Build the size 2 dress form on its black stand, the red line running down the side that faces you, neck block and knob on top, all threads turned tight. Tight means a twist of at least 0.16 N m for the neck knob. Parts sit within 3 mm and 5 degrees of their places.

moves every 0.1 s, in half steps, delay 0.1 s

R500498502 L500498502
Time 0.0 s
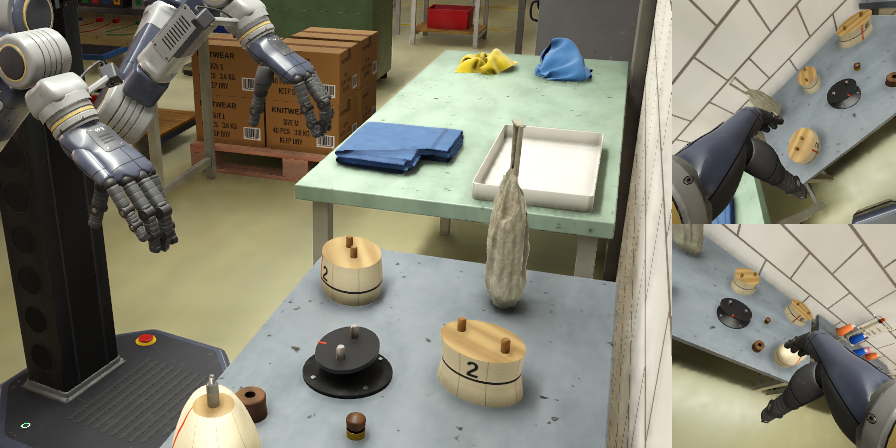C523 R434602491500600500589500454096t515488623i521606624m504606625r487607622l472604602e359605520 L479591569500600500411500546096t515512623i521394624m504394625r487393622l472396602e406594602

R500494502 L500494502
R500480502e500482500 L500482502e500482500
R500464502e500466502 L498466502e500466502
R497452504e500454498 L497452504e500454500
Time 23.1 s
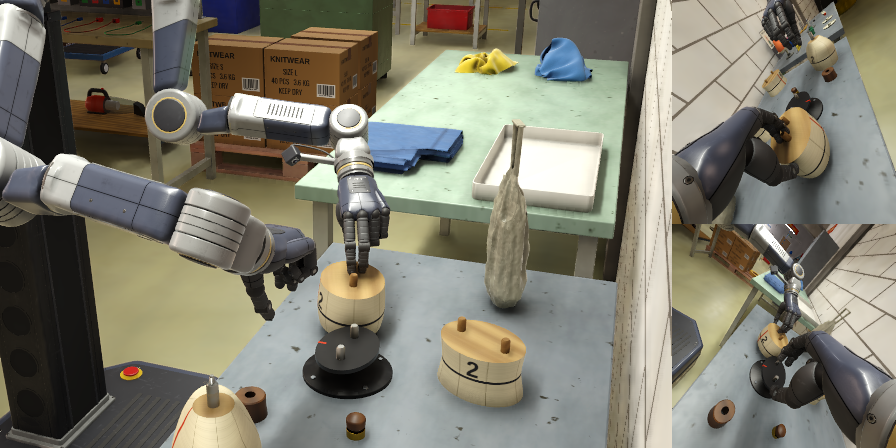C523 R480621482512595529536469588039t515520625i524574625m507574625r490540566l479539559e400580476 L506640546504596472487528595044t515483624i524421626m506428625r490459557l478459552e430596600

L501432484498504500500t502487498i499510499m500503500e509486469
L501422466498510500500t502482497i498513498m500504499r500499500e523478455
L505434430500522500500m500504499e544466438
L506458398500532500500i498514498m500503499e560452429
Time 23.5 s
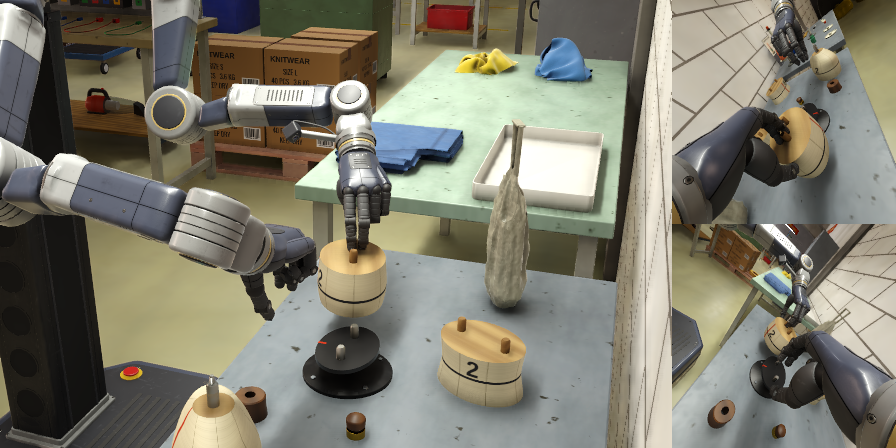C523 R480621482512595529536469588039t515520625i524574625m507574625r490540566l479539559e400580476 L506626540502596471493529596041t515483624i524421626m506432624r490458556l478458551e434592591

L508482386498534500500t502485498i499512498m500501500e567444436
L507500394498532500500t502488499i499511499m500499501r500499499e567446450
L504516428498522500500t502491499i499510499m500497501e551460470
L500522464498512500500t502493499i499509499m500496501
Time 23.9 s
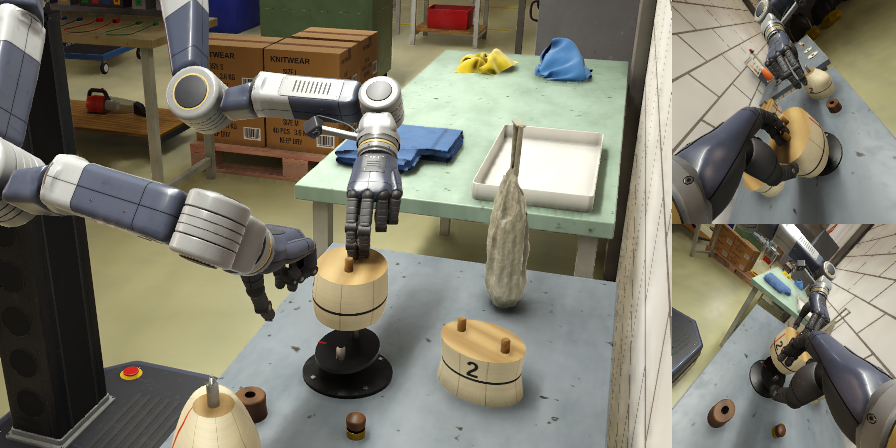C523 R480621481512595529537469588039t515520625i524574625m507574625r490540566l479539559e400580476 L508623516495596472516528595040t515482625i524421626m506433624r490457556l478458551e448581580

L498514488t502495499i499508499r500501501l500500501
Lt502496500i500507499m500497501r500501502l501501502
Lt501496500r500502503l501501503
Lt501491499i499508499m500501500
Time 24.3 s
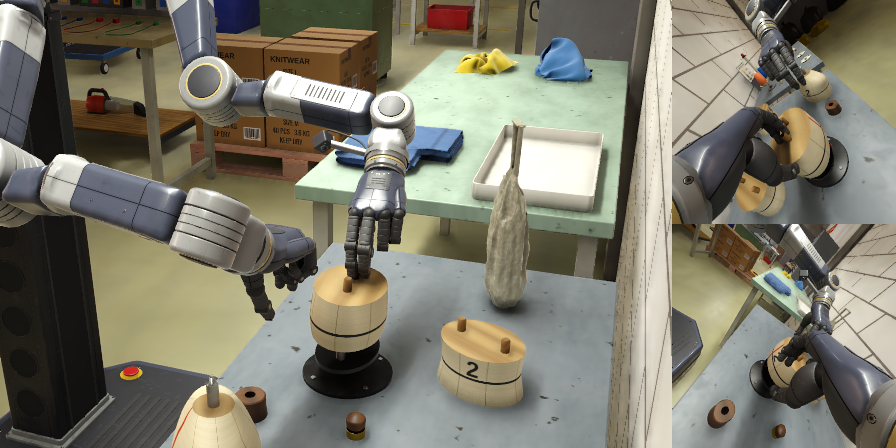C523 R480621482512595529536469588039t515520625i524574625m507574625r490540566l479539559e400580476 L508626513494596472519529594044t516485625i524422626m506429625r490458557l478459552e449580580

L498500502498502498500t501487498i499507499m500503499r499500500l500499500
L496504501499506496500t499493499m500501500r500499499
L496508501497508491500m500502500l500500499
L496512499497510491500t499498500m500501500
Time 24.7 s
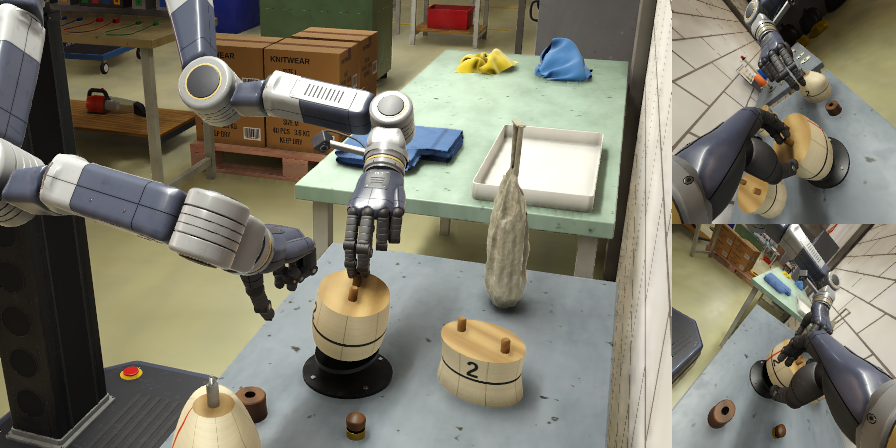C523 R480621482512595529536469588039t515520625i524574625m507574625r490540566l479539559e400580476 L508626513496596471522529593035t516478624i524426625m506430625r490458558l478459553e449580580

L496516499499510494500t499499500i500503500r500501502l501501501
L496522499499506496500t499500500i500502500m501500500l501501502
L494530501m500499500r500501503l501501503
L492536501r500501503
